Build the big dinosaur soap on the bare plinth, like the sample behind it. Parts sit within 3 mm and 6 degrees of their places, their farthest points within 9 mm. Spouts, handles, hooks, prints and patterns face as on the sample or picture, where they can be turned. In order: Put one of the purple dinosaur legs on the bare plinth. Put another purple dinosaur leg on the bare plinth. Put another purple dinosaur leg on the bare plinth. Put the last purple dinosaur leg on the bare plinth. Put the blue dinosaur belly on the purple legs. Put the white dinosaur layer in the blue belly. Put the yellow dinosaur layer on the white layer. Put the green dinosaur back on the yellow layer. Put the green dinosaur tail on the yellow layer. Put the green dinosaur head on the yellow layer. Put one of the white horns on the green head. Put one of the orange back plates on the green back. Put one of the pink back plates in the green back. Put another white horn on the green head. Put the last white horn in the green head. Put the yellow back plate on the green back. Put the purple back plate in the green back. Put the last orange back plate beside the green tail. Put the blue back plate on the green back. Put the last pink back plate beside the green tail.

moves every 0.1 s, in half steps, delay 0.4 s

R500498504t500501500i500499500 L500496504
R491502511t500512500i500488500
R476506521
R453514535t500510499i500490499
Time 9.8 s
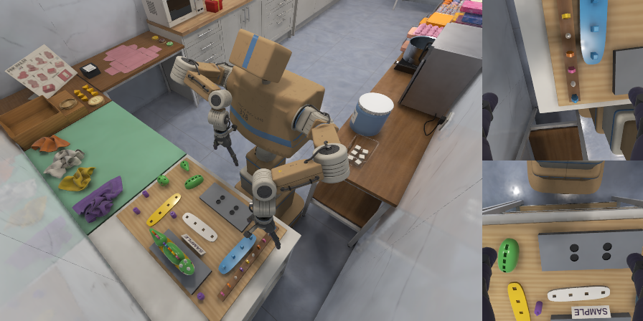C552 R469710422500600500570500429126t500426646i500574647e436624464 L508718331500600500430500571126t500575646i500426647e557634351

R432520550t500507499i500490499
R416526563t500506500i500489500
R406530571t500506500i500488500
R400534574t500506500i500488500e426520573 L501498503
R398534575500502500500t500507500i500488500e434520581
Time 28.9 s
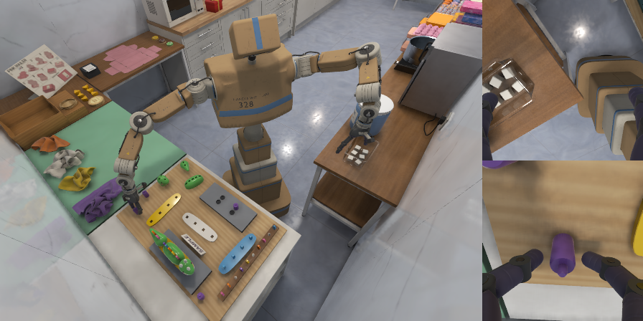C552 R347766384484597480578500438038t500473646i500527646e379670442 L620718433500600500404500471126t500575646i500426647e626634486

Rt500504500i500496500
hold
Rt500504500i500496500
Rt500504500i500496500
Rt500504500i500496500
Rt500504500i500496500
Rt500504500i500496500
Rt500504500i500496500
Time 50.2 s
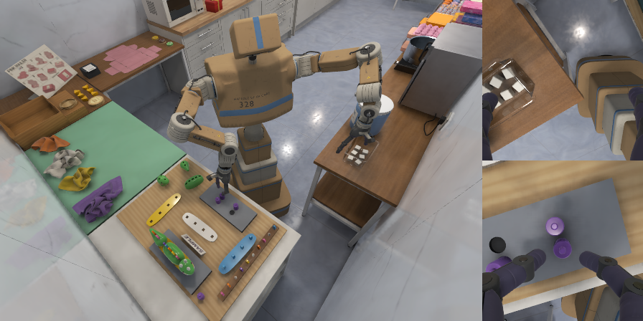C552 R459750399477596486450500587032t500475646i500525647e432652412 L621718434500600500404500471126t500575646i500426647e626634486

B520499562
B518499555
B513499539
B507499522
B504498512
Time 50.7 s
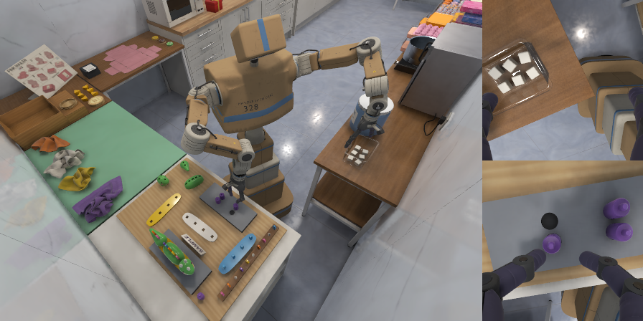C552 R480750386480596483437500577032t500475646i500525647e451652395 L633718446500600500410500456126t500575646i500426647e630634499

B507495520
B512490538
B517487553
B521485562
B521485563
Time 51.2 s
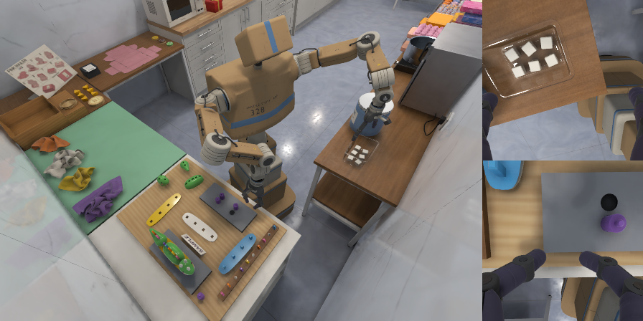C552 R497750379482596481427500569032t500475646i500525647e467652383 L642718458500600500417500445126t500575646i500426647e632633510

B519486557
B515488546
B509493528
hold
hold
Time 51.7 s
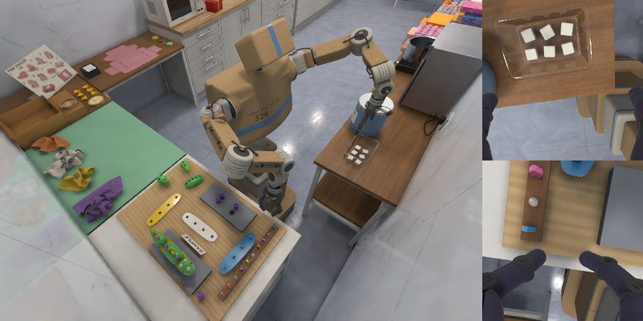C552 R519750367486596478416500554032t500475646i500525647e489652367 L647718472500600500428500430126t500575646i500426647e628634521

hold
hold
hold
R484500487t500497500i500502500
R466500473
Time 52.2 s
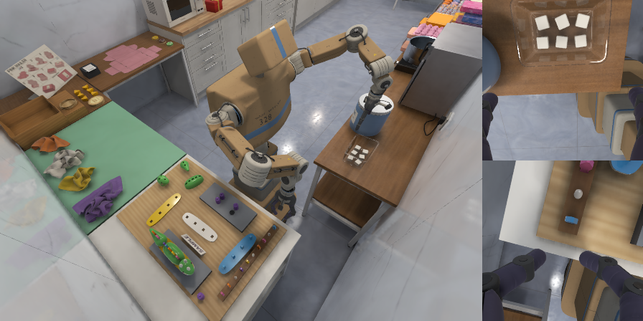C552 R530750364488596476411500546032t500475646i500525647e501652360 L648718480500600500435500424126t500575646i500426647e625633527

R445500456499504502500
R428502440496508505500
R418506427495512507500
R410506419492516510500
R406506418491520511500
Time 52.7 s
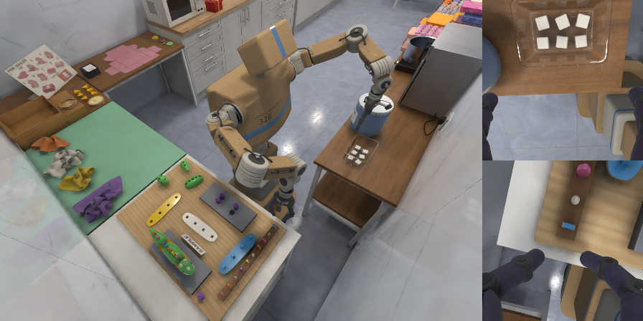C552 R528750361488596477411500546036t500473646i500526647e497652359 L648718479500600500435500424126t500575646i500426647e625634527

R406504418491520511500e450502490
R406506418489520511500
R404506417486520512500
R404506417486520512500
R406504418486518512500
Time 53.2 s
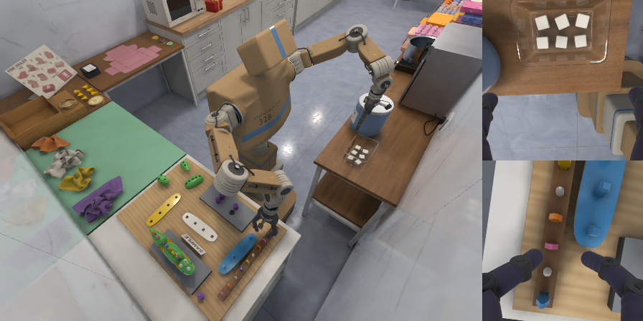C552 R506752342478594474418497557037t500472646i500526647e480654353 L648718479500600500435500424126t500575646i500426647e625634527

R406504418486518512500e471528497
R410506419486518512500e477534497
R408506419485518511500e483538499 Le500502494
R408506419485518511500e488544502
R408504419485514509500e493544501
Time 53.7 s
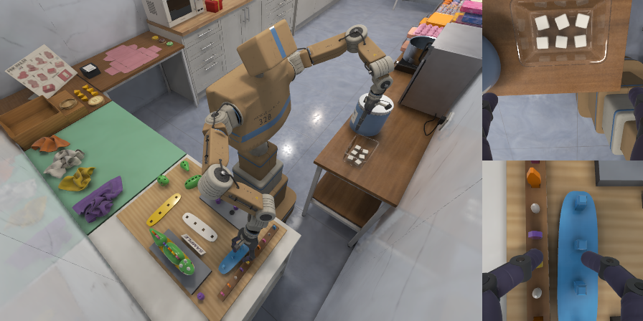C552 R481754320464589471430495571037t500472646i500526647e468656352 L648718479500600500435500424126t500575646i500426647e625634527

R412504425489510506500e497542503
R427502435490506502500e504538502
R446502452e510532502
R467500469496500500500e512524503
R483498484e513518501
